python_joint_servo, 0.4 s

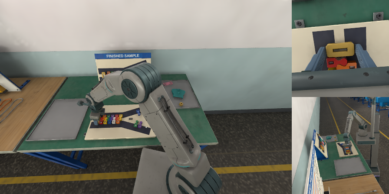R joints -52 42 18 93 -4 34 -37, 285 557 38, -7 26 -96, 97 24 0, 63. Torso joints 510. Base. Head 12 49. Camera 0 167 669, 65 14 -75, 21 -98 0
arm.servo_j([-0.905, 0.739, 0.313, 1.632, -0.063, 0.589, -0.649])
arm.gripper.move(0.063)
torso.move(0.510)
base.move(0.000, 0.000, 0.000)
head.move(0.209, 0.850)

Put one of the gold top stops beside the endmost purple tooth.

arm.servo_j([-0.804, 0.608, 0.324, 1.743, -0.026, 0.629, -0.658])
